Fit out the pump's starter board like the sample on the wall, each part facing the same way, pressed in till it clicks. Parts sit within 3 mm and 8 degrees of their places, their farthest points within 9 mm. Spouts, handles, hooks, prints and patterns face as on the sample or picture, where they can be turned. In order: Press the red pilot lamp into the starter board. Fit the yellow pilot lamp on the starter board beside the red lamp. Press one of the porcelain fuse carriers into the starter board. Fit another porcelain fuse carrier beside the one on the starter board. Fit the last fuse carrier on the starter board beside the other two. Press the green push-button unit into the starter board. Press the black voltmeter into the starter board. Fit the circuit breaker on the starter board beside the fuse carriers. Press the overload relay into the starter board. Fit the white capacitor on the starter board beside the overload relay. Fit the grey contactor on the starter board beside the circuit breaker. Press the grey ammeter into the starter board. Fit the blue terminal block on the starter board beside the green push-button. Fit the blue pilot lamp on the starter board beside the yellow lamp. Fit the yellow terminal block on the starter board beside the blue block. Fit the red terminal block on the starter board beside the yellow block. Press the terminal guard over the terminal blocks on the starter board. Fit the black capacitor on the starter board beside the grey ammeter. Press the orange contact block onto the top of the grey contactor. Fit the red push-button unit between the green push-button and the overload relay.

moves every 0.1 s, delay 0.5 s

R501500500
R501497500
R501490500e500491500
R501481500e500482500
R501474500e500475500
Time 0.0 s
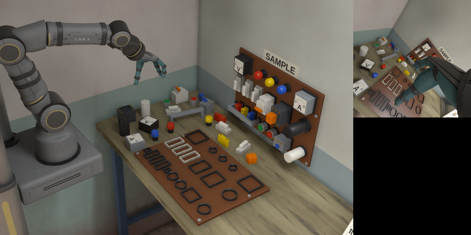C534 R478693584500600500581500559080t513490603i518589604m503590605e386642538

R501474500e500473500
R501478500e500475500
R501487500e500483500
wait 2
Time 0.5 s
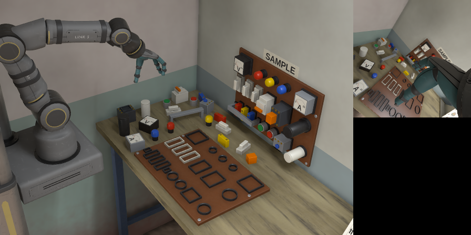C534 R478689584501600500581500559080t513490603i518589604m503590605e386638538

hold
hold
B505494498
B514482495
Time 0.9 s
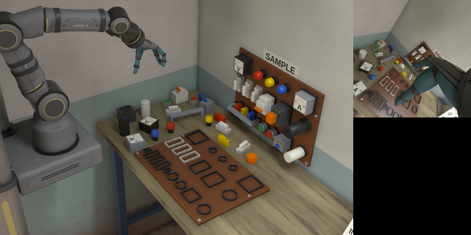C534 R478682584500600500581500559080t513490603i518589604m503590605e386632538

B523470492
B529461489
B532458488
B531460488
B525467490
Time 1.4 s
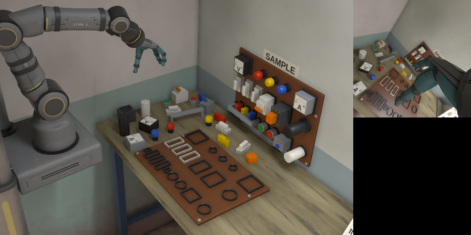C534 R479682584501600500581500559080t513490603i518589604m503590605e387631538

B516478494
hold
hold
hold
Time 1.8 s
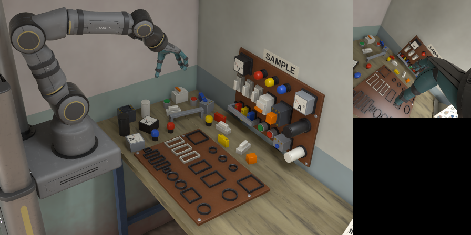C534 R499682575500600500583500556080t513490603i518589604m503590605e405631533

hold
hold
hold
hold
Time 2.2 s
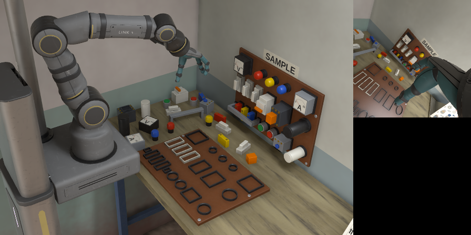C534 R512682569500600500584500555080t513490603i518589604m503590605e417631529

R504503505t500503501i500497501m500497500
R509506512500501500500t500509501i500491501m500491500
R516513524500502500500t500512501i500489501m500488500
R522519534500504500500t500512500i500488500m500488500
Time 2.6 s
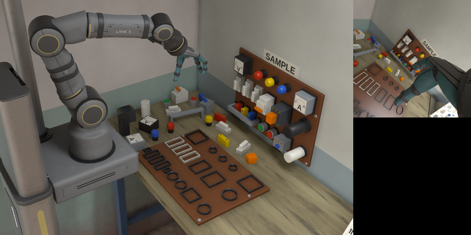C534 R511682569500600500584500555080t513490603i518589604m503590605e416631529

R526526543500506500500t500510500i500490500m500489500
R527531549500507500500i500496500m500497500
R525536552501507500500t500502500m500499500
R523539553501507500500t500504500i500498500m500499500
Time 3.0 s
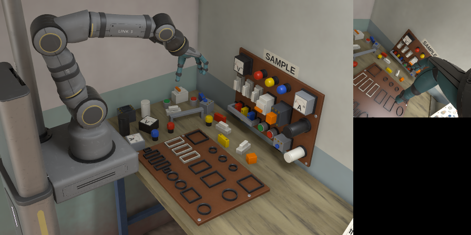C534 R513683572500600500584500554075t513495605i518582606m503584605e418631529

R518543552501507499500t501514499i500491500m500494500
R514545551501507499500t500501500i500500499m500499500
R508549549501507499500i500501500m500499500
R502551547501507500500
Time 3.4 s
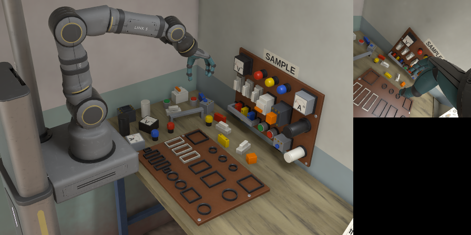C534 R521692586500600499587501548054t513507605i518572606m503573605e429628537

R493554543500507499500
R486555538500507499500
R477556530500507499500
R470556523501508500500
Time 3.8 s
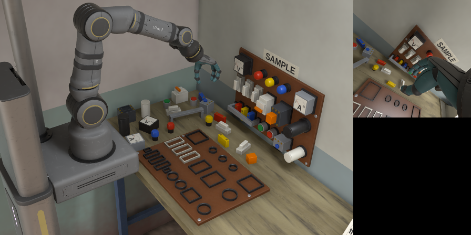C534 R527707604500600499591501541044t513513605i518569605m503571605e444629547

R463554515501508500500
R458551509501508500500
R455547502501507499500
R454542498501507500500
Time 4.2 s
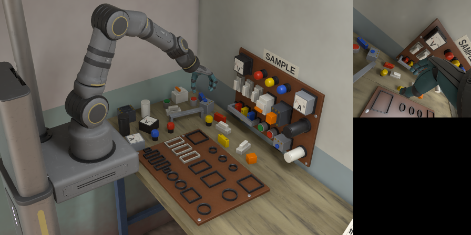C534 R524726618500600499594500533050t513508605i518571606m503571605e454634559

R459535495501506500500e470514526
R466528493
R478522494500502500500
R489516496
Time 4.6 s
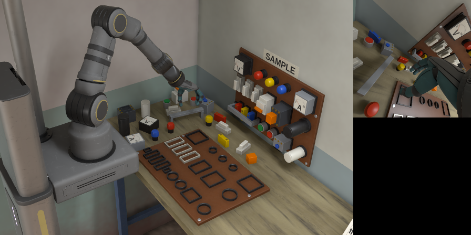C534 R511744624500600500597500525050t513508605i518571606m503571605e451639573

R497510498
hold
hold
hold
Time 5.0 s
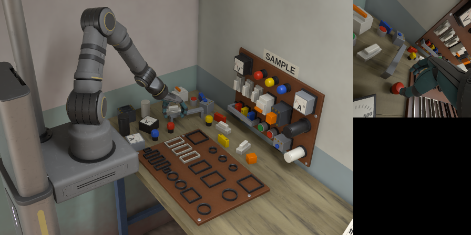C534 R496757622500600500598500519050t513508605i518571606m503571605e440645584

hold
hold
hold
hold
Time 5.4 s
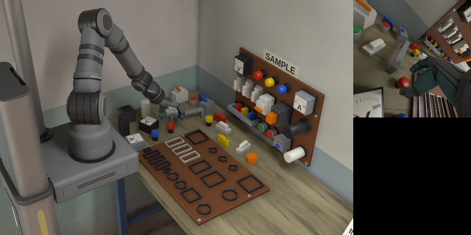C534 R496760621500600500598500518050t513508605i518571606m503571605e439647586

hold
R500505499t500505500i500496500m500495500
R500511499
R500515499i500496500m500495500
R500516499t500504500i500495500m500495500
R500512499t500504500i500495500m500495500
Rt500504500i500494500m500495500
R501502500t500504500i500494500m500495500
Rt500504500i500494500m500495500
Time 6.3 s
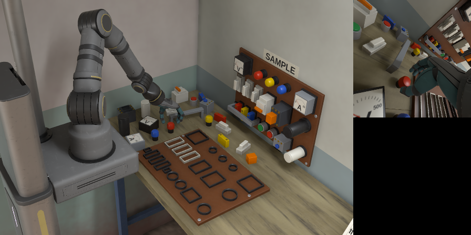C534 R495762621500600500598500518043t513512605i518568606m504567605e438648587

Rt500504500i500494500m500495500
Rt500505500i500493500m500495500
Rt500501500i500498500m500499500
Rt501512497i500493497m500497498
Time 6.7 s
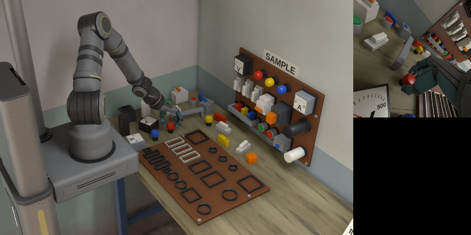C534 R495766621500600500598500518033t513516605i518562606m504561605e437651591

Rt502523493i499486495m500494497
Rt503529489i499482493m500491496
Rt501521494i499487496m500493498
Rt501518495
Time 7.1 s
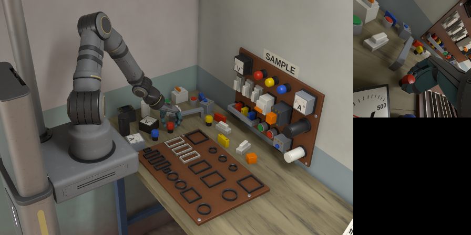C534 R495766621500600500598500518026t513518605i518556606m504557606e437652591

R501497499
R501491499
R505484495
R513478489
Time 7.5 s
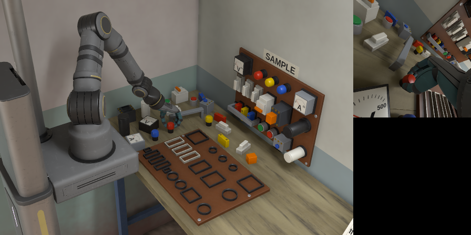C534 R495766621500600500598500518022t513521604i518555605m503557605e437652591

R525477479
R535478470e516484482
R542481463e526485479
R546484459e536486474
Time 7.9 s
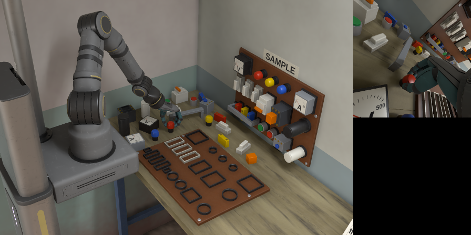C534 R495764621500600500598500518023t513520604i517555605m503557605e437651590

R549488458t501519494e544488468
R549492457t501520493e547491464
R548495459t501519494e546495463
R546498460e542500464
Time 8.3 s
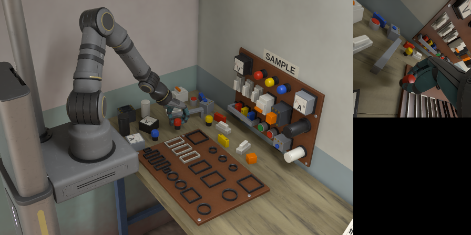C534 R504757614500600500598500519023t513520604i517555605m503557605e440645585

R540504466e538504468
R531510473e534509473
R521514482e528510480
R511514490e521509486
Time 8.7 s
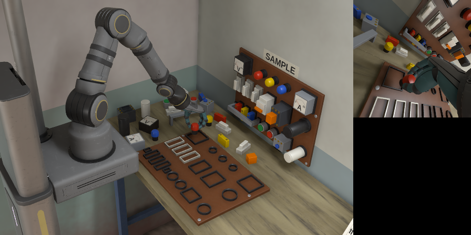C534 R520753600500600500598501518023t513521604i517555605m503557605e454641575

R504511496e514507491
Re508504494
hold
hold
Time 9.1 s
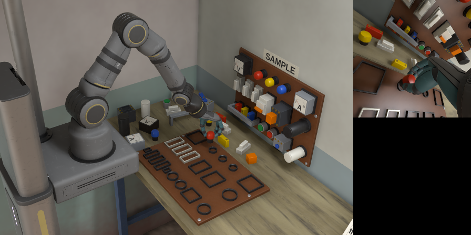C534 R533755589500600500598500519023t513521604i517555605m503557605e468642564

hold
R500501499500500499500
R499503498502500496500
R497504498503500493500e513504480
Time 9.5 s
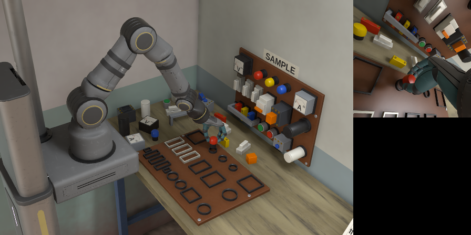C534 R535758588500600500598500518023t513521604i517555605m503557605e474645560

R497505499504500493500e514505480
R499505500e512506485
R500506500e509506491
R500507500500500500500e508506493
R500507500e508506494
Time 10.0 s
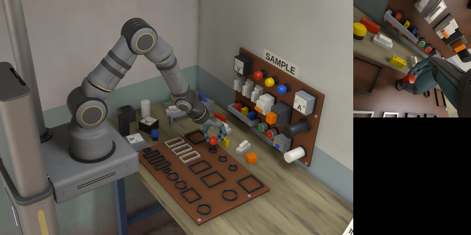C534 R535759588501600500598499518023t513521604i517555605m503557605e474645559

R500508501t502521493i500486495m501492497e508507495
R500510501t503524492i499484494m501491496e509508495
R500511501t504527490i499484494m501490496e510509495
R501510501t504524492i499486495m501492497e509509494
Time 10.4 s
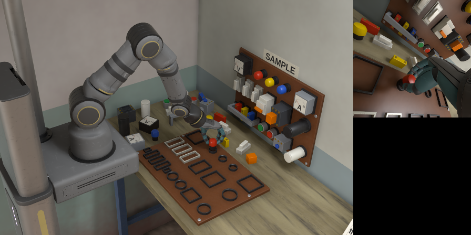C534 R534761587507600504598492518023t512521604i517555605m503557605e479647553

R499510500t505526491i500485495m501491497e509509494
R500512500t505526491i499484495e510511494
R500514500t504526491i499483494e511512494
R500516500
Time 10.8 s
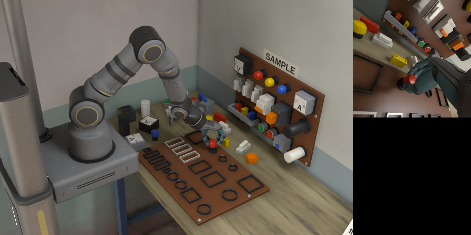C534 R534763587508600503598492518022t511520604i518554605m503556605e481649551

R500517500
R500517501
R501501501500500501500
hold
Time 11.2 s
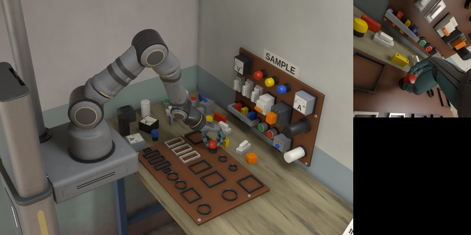C534 R534763587508600503598492518022t512521604i518555605m504557604e483650549

hold
R500502500
hold
hold
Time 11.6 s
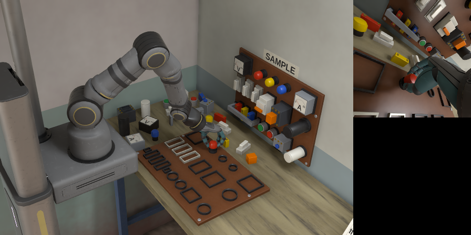C534 R534764587508600504598491518021t512522604i518554605m504557604e484651548

R499501501t502514497i499491498m500495499
R499498501500500501500t499500500i500499500m500499500
R499491501t500499500i500501500m500501500
R498483500t500499500i500501500m500501500
R493477500t500498499i500501499m500502499
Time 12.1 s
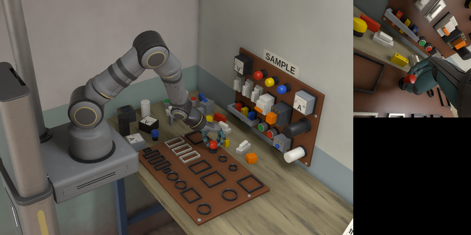C534 R534763587508600504598492518022t512521604i518554605m504557605e483650548

R485476500i500502499m500502499
R473482504499500501500t501492500i500510500m500508500
R463488511t501489501i500514501m500511501
R461494523499500502500t501491501
R467498535499500502500i499506500
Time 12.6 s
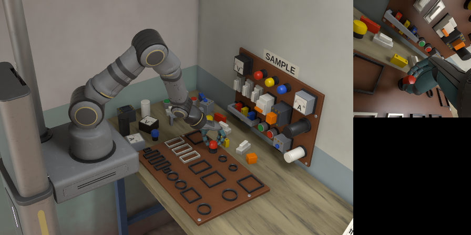C534 R534760587507600504598493518025t512519604i518556605m503559605e479646548

R482501548499500503500
R497502557499500503500
R512503562499500503500
R522504562
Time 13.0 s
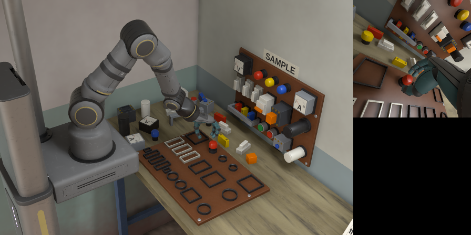C534 R524754590506600503598493518044t512511604i518567606m503568605e472641550

R529505558499500502500
R531505553499500502500
R530505544
R526506534500500501500
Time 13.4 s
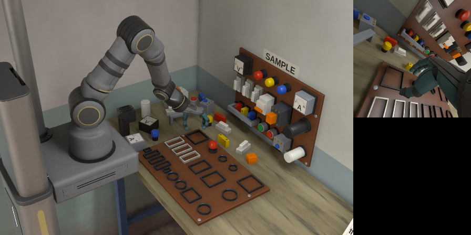C534 R518754603504600502598496518050t513508604i518570605m503571606e473643556

R518508521
R510509511
R504507504
hold
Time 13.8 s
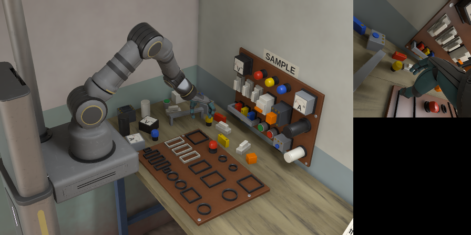C534 R528756626501600500598499518050t513508604i518570605m503571606e480655568

hold
hold
R500506499t500504500i500498500m500497500
R500512499t500507500i500495500m500495500
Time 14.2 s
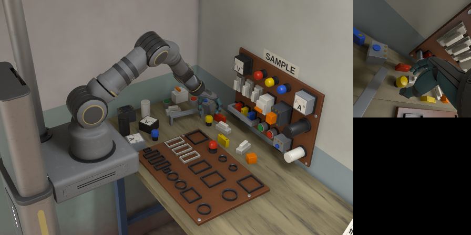C534 R533758633500600499598500518050t513508604i518570605m503571606e483661571

R500517499m500495500
R500516499t500505500i500495500m500495500
R500512499t500504500i500495500m500494500
R500507499t500504500i500495500m500494500
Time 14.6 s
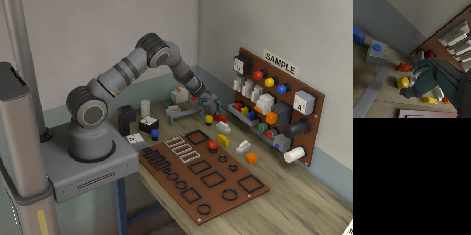C534 R533759634500600500598500518050t513508604i518570605m503571606e483662571

Rt500504500i500494500m500494500
Rt500504500i500495500m500494500
Rt500504500i500494500m500494500
Rt500501500i500494500m500494500
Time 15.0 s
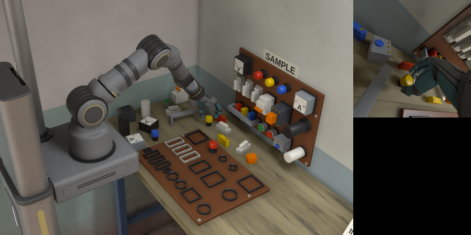C534 R533765633500600500598500518037t513515604i517565605m503565606e484665573

Rt500504499i500497499m500498499
Rt501516496i500491497m500495497
Rt502527491i500486494m500493496
Rt503529489i499483494m501491496
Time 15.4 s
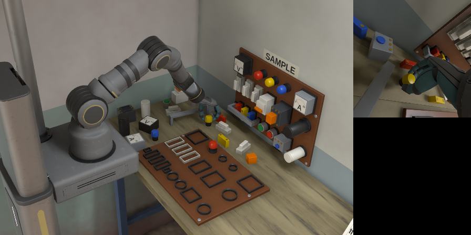C534 R533766633500600500598500518028t513518605i517559606m503558606e484666573

Rt503528490i499483494m501490497
hold
R501496499m500490496
R501491498
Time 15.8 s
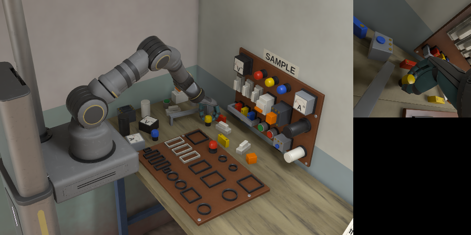C534 R533766633500600500598500518024t513519604i518556605m503556605e484666573

R502484491500503500500
R503479480500508500500
R505476465500513500500
R507474453500517500500
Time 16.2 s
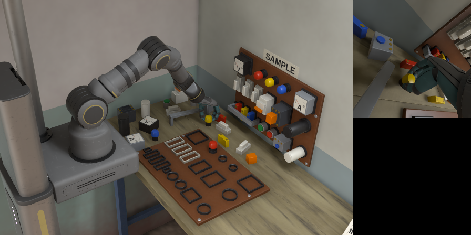C534 R533766633500600500598500518022t513521604i518556605m503556606e484666573

R509474445500520500500
R510476441500522500500
R510479440499523501500e493478475
R510482439499523501500
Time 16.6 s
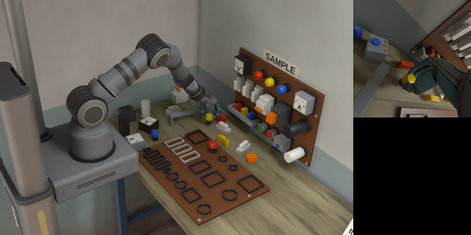C534 R534762631500600500599500515022t513521604i518556605m503556605e483662571

R510485438499523500500
R510490437500523500500
R509498440500522500500
R509508445500520500500
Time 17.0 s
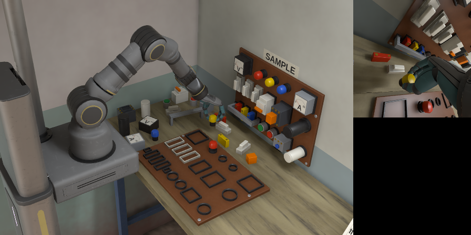C534 R536753614501600500600499493022t513521604i518556605m503556605e480652564

R507518457499517500500
R505526471499513500500
R503527484500509500500
R501522493e512514502
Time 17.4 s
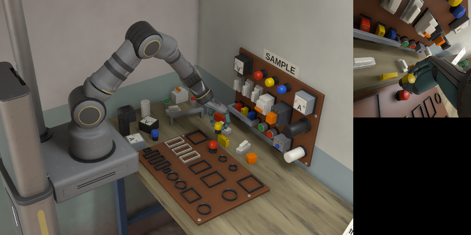C534 R540748592500600500594500466022t513521604i518556605m503556605e477646556

R500514498500502500500
R500507500
hold
hold
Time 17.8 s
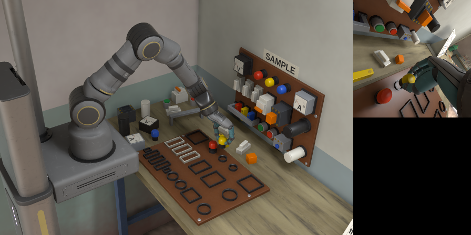C534 R542753576500600500585500447022t513521604i518556605m503556605e479647554

hold
hold
R501501501498500500500
R502503503497500501500
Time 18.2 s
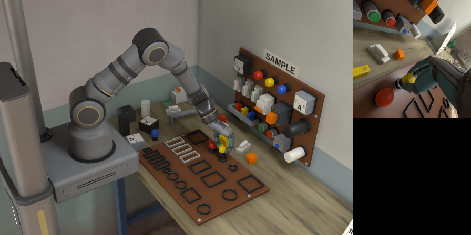C534 R543759575500600500582500443022t513521604i518556605m503556605e482651555

R502505504497500501500
R501506503
R501506501
R500506500
R500508500
R500510500
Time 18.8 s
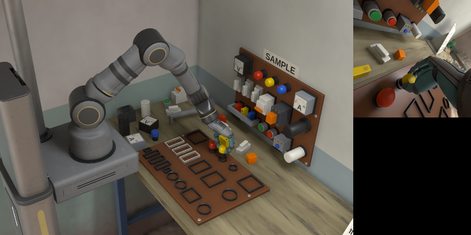C534 R543759575500600498582499443022t513521604i518556605m503556605e483652555

R500512500
R500514500
R500516500
R500518500
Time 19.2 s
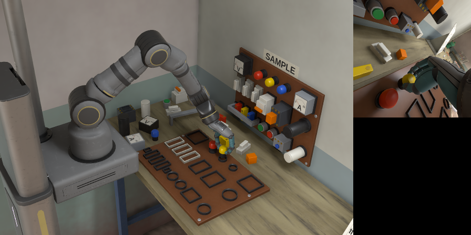C534 R543761576499600496582498443022t513521604i518556605m503556605e484653556

R502501500500500500500
R501501501500500501500
hold
R500503500
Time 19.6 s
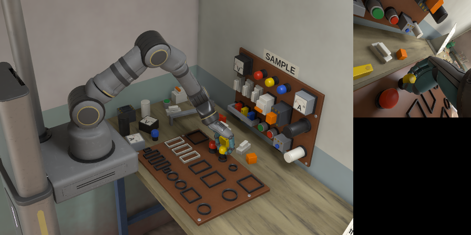C534 R543761576500600497582498443022t512521604i518555605m503556605e484654557

hold
hold
R501500500
hold
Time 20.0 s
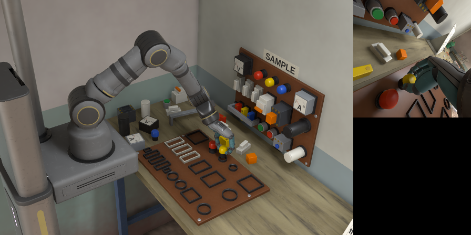C534 R544761576500600497582498443022t512520604i518555605m503556605e484654557

hold
hold
hold
R500500500
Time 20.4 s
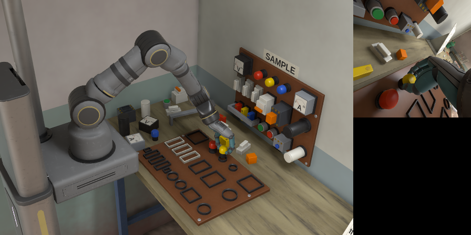C534 R543761576500600497582498443022t512520604i518555605m503556605e484654557

hold
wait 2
Rt502518495i499488497m501493498
R500502500t500504499i500497499m500498499
R499503500t500499500i500501500m500501500
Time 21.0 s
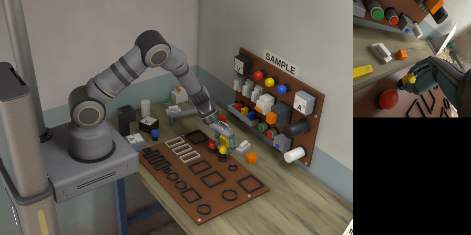C534 R544761576499600497582499443022t512520604i518555605m503556605e484653556

R499504500t500499500i500501500m500501500
Rt500499500i500502500m500502500
Rt500498500i500502500m500502500
Rt500493500i500507500m500507500
Rt500491500i500511500m500511500
